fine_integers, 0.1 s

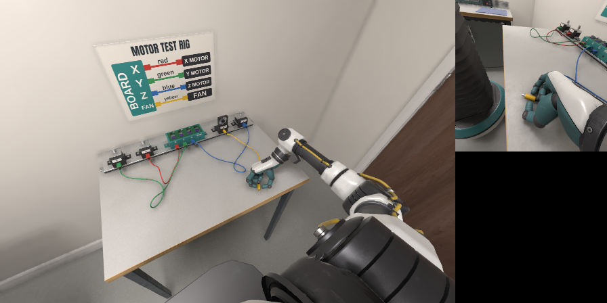R 332 -390 -4, -34 32 -88, 62 78 5, 9, tips 19 30 105, 18 64 108, 6 43 74, -10 40 66, -21 39 60. Base. Head -34 45. Camera 74 -51 631, 56 -40 -72, -56 -83 2
33242,-39013,-385,-8680,-25394,-2786,885,1877,2999,10545,1795,6420,10751,610,4346,7408,-986,4008,6627,-2134,3899,5969,0,0,0,-5980,7767

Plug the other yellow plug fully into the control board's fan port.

33148,-38899,-665,-8654,-25377,-2827,996,1753,2950,10648,1789,6429,10757,574,4362,7334,-988,4010,6641,-2109,3892,5994,2,-5,-1,-5982,7767
